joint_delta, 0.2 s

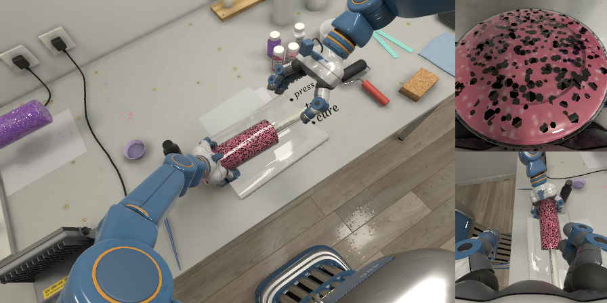R joints 23 50 20 83 19 59 -11, 536 -104 272, -6 79 -61, 98 -6 -17, 85, tips 0 -55 116, 15 53 117, -15 54 117. L joints 20 70 17 80 4 19 153, 591 75 69, 25 -54 -80, 95 0 30, 73, tips 0 48 116, 18 -46 118, -13 -49 117. Torso joints 268. Camera 285 161 748, 42 -15 -90, -52 -85 -10

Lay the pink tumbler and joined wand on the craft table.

R500498500501500500500501t500500500i500500500m500500500 L484520478469535525486485t500479497i499517498m500517499 T499
